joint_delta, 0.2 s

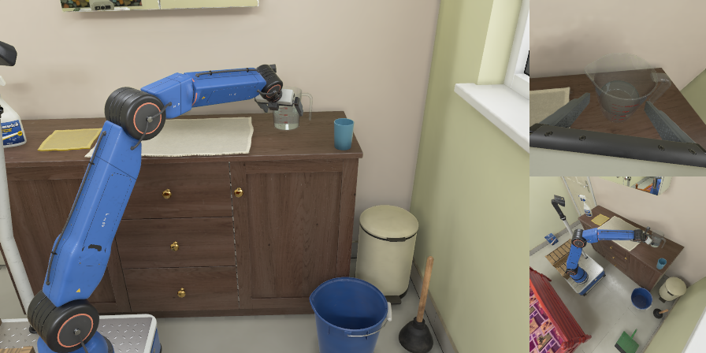R joints -45 28 71 33 39 -44, 905 691 877, 25 73 -64, 94 -33 -1, 128. Camera 806 -979 1492, 1 88 -47, 100 -3 -3

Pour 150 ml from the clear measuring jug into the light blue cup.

R494519487502488499500
